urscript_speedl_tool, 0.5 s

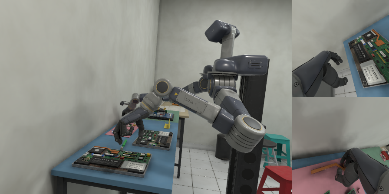R -142 393 1596, 0 100 0, -57 0 82, 8, tips 17 30 107, 18 64 108, 6 43 74, -10 40 66, -21 39 60. L -46 251 725, 0 100 0, 100 0 2, 52, tips 15 -13 124, 24 -80 125, 7 -80 125, -10 -40 66, -22 -39 60. Base. Camera 404, 1 11 99, 100 -7 0

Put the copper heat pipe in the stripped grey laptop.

speedl(in_tool([0.000, 0.000, 0.002, 0.00, 0.00, 0.00]), a=5) # right
rq_move(252) # right
set_thumb([0.000, 0.010, 0.001]) # right
set_index([0.000, -0.007, 0.001]) # right
set_middle([0.000, 0.000, 0.000]) # right
set_ring([0.000, 0.000, 0.000]) # right
set_little([0.000, 0.000, 0.000]) # right
speedl(in_tool([0.000, 0.000, 0.000, 0.00, 0.00, 0.00]), a=5) # left
rq_move(117) # left
set_thumb([0.000, 0.000, 0.000]) # left
set_index([0.000, 0.000, 0.000]) # left
set_middle([0.000, 0.000, 0.000]) # left
set_ring([0.000, 0.000, 0.000]) # left
set_little([0.000, 0.000, 0.000]) # left
set_base([0.000, 0.000, 0.000])
